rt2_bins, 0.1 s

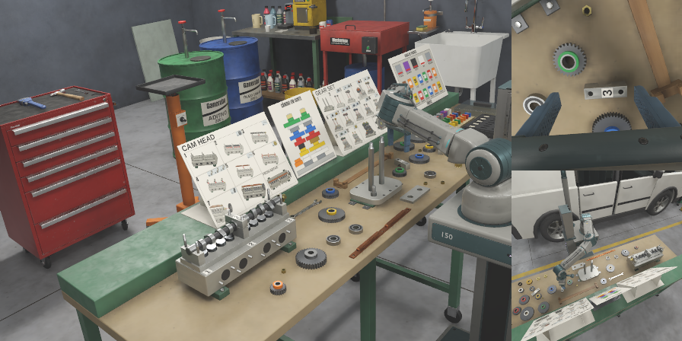R -346 -527 105, 1 1 -100, -35 -94 -1, 88. Base. Camera 1434 501 906, -63 -67 -40, -70 71 -9

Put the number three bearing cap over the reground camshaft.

0 123 128 118 128 128 127 50 128 128 128
